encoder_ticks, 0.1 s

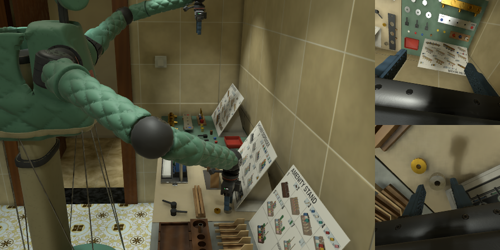R joints 75 47 -108 96 -105 63 -104, 746 -280 37, 0 0 -100, 38 92 0, 48. L joints 148 72 -130 96 107 -104 20, 673 619 664, 0 0 -100, 0 100 0, 110. Torso joints 847. Base. Camera 516 -1446 835, 4 93 -35, 100 -4 1
2907,2586,819,3139,859,2759,867,48,3730,2866,565,3138,3267,870,2275,110,847,0,0,2048

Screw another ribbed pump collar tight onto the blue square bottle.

2893,2578,817,3124,852,2748,866,48,3730,2866,565,3139,3267,870,2275,110,847,0,0,2048
